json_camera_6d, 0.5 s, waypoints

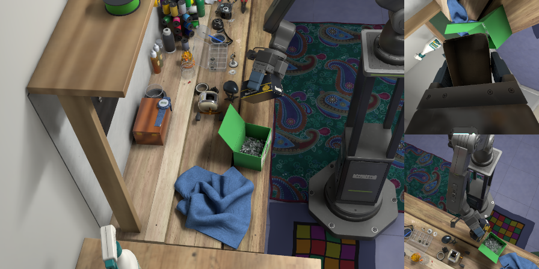R 175 -134 1457, -36 93 5, 63 20 75, 71. Camera 1254, -9 -61 -79
{"arm": {"position": [0.175, -0.134, 1.457], "rotation": [-0.689, -0.300, 0.659, 0.631, 0.198, 0.750], "gripper": 0.071}}

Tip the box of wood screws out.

{"arm": {"position": [0.196, -0.226, 1.561], "rotation": [-0.722, -0.626, 0.295, 0.507, -0.187, 0.842], "gripper": 0.066}}
